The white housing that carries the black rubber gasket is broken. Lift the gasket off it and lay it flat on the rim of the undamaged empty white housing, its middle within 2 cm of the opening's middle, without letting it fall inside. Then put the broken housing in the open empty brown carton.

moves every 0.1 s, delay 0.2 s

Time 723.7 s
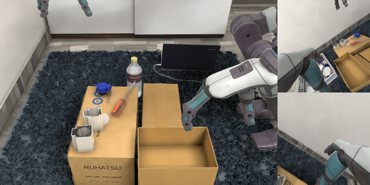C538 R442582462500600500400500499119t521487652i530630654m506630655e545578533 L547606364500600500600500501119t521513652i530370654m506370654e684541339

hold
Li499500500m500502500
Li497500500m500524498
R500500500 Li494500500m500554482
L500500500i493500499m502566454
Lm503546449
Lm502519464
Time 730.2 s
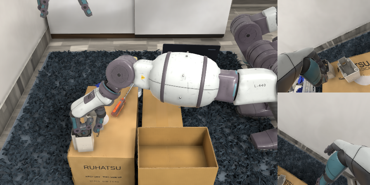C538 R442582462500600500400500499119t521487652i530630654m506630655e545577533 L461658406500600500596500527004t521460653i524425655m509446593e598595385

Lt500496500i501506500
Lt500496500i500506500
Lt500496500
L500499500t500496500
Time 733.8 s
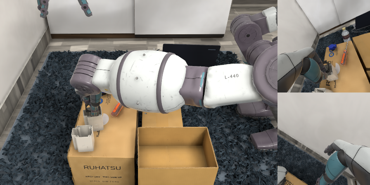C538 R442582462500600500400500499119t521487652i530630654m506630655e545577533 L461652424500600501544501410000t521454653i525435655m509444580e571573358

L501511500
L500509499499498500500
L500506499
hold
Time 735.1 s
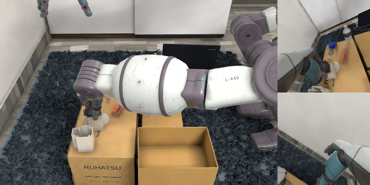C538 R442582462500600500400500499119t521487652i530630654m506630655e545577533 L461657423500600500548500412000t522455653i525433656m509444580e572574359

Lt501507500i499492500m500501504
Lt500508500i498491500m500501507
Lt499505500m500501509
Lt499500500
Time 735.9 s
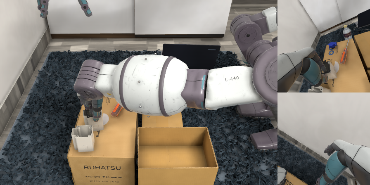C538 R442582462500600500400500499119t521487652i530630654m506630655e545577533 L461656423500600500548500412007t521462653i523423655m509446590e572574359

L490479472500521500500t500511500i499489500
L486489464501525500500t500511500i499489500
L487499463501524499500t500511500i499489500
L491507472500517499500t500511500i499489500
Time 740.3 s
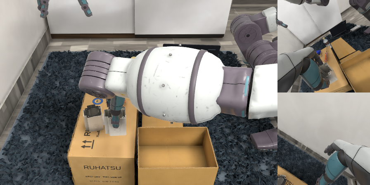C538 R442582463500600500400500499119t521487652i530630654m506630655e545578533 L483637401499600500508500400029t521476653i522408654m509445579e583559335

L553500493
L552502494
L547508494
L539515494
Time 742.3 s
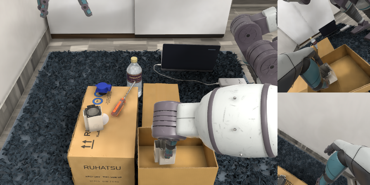C538 R442582462500600500400500499119t521487652i530630654m506630655e545577533 L522665394500600501508501400029t521476653i522408654m509445579e610558327

L500516500
L500510500
L500505500
hold
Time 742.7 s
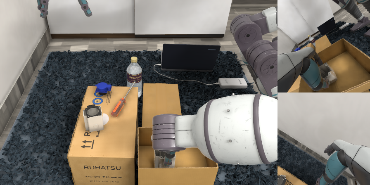C538 R442582462500600500400500499119t521487652i530630654m506630655e545578533 L522674394500600501507501400029t521476653i522408654m509445579e609563332

hold
L500502499t501492499i501508499
Lt500497500i500503500
Lt500501500i500499500
L501500499
L501494499t500501500
L500486500t500501500i500499500
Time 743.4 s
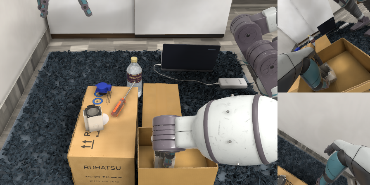C538 R442582462500600500400500499119t521487652i530630654m506630655e545578533 L522675394500600500508500400031t521477653i522406654m509445579e609564333

L500476500t500503500i500497500
L501467500t500508500i500493500m500501504
L500458499t500510500i500490500m500500507
L499451499t500509500m500500507
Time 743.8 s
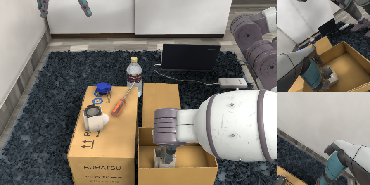C538 R442582462500600500400500499119t521487652i530630654m506630655e545578533 L522667394500600500508500400035t521480653i522404654m509445579e610561330

L500451499t500505500m500500508
L501455500i499499500m500501506
L501464501m500500505e499478486
L499473501e498483490
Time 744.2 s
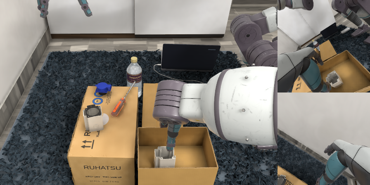C538 R442582462500600500400500499119t521487652i530630654m506630655e545578533 L522647393500600500508500400049t521489653i522395654m509446589e611550321

L500486500
L500496500
hold
hold
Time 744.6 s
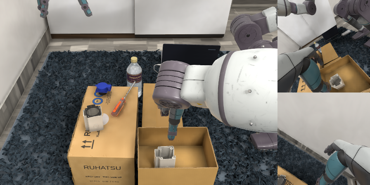C538 R442582462500600500400500499119t521487652i530630654m506630655e545577533 L523638394500600500508500400049t521490653i521395654m509445593e611543317

hold
hold
hold
hold
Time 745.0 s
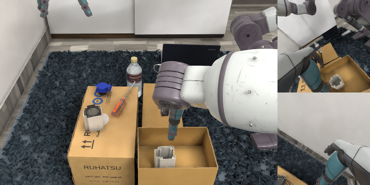C538 R442582462500600500400500499119t521487652i530630654m506630655e545578533 L522638394500600500508500400049t521490653i521395654m509445593e611543317

hold
hold
hold
hold
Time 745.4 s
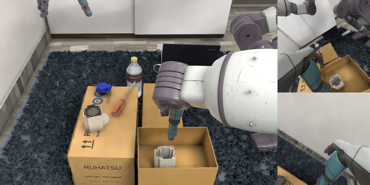C538 R442582462500600500400500499119t521487652i530630654m506630655e545578533 L522638394500600500508500400049t521490653i521395654m509445593e611543317

done
